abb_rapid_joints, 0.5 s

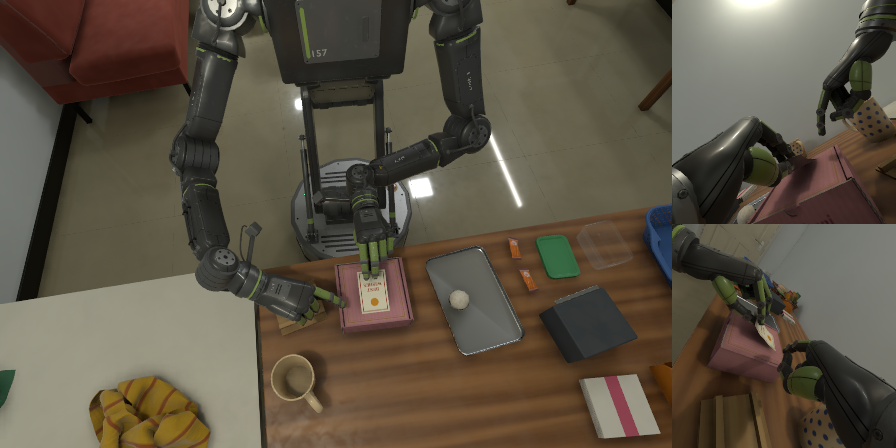R joints 45 25 -35 69 87 -63 -62, 583 -100 81, 15 31 -94, 28 90 34, 0, tips 32 78 95, 28 109 122, 5 40 64, -10 37 59, -22 37 55. L joints 27 17 -71 98 -62 -74 91, 522 24 98, 83 5 -55, -55 -8 -83, 0, tips 15 -39 124, 24 -50 125, 6 -52 125, -10 -42 57, -22 -41 52. Torso joints 421. Base. Camera 795 -14 876, -45 -3 -89, 5 100 -6
T_ROB_R: MoveAbsJ [44.7,24.9,-34.7,68.8,87.2,-63.4,-61.8], vmax, fine, tool0;
T_ROB_R: g_MoveTo 0.0;
T_ROB_R: Set_thumb [32.4,77.6,94.6];
T_ROB_R: Set_index [28.5,109.2,121.6];
T_ROB_R: Set_middle [5.5,40.4,63.8];
T_ROB_R: Set_ring [-10.0,37.3,59.1];
T_ROB_R: Set_little [-21.8,37.1,54.6];
T_ROB_L: MoveAbsJ [27.0,16.8,-70.6,98.3,-62.2,-74.3,91.1], vmax, fine, tool0;
T_ROB_L: g_MoveTo 0.0;
T_ROB_L: Set_thumb [14.9,-39.2,124.0];
T_ROB_L: Set_index [23.8,-50.4,125.3];
T_ROB_L: Set_middle [5.9,-51.9,125.2];
T_ROB_L: Set_ring [-10.5,-42.4,57.2];
T_ROB_L: Set_little [-21.8,-41.1,52.2];
Set_torso [421.3];
Set_base [0.0,0.0,0.0];

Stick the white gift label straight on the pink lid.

T_ROB_R: MoveAbsJ [43.5,19.5,-38.0,69.2,82.0,-58.4,-58.1], vmax, fine, tool0;
T_ROB_R: Set_thumb [32.5,77.8,94.7];
T_ROB_R: Set_index [28.5,109.4,121.6];
T_ROB_R: Set_middle [5.5,40.4,63.7];
T_ROB_R: Set_ring [-10.0,37.3,58.9];
T_ROB_R: Set_little [-21.6,36.9,55.4];
T_ROB_L: MoveAbsJ [26.5,16.9,-72.0,97.1,-63.3,-75.0,93.2], vmax, fine, tool0;
T_ROB_L: Set_thumb [15.1,-45.6,121.6];
T_ROB_L: Set_index [22.8,-47.2,123.6];
T_ROB_L: Set_middle [5.8,-50.0,124.4];
T_ROB_L: Set_ring [-10.6,-42.6,56.9];
T_ROB_L: Set_little [-21.2,-40.3,53.0];
Set_base [0.0,0.1,0.0];
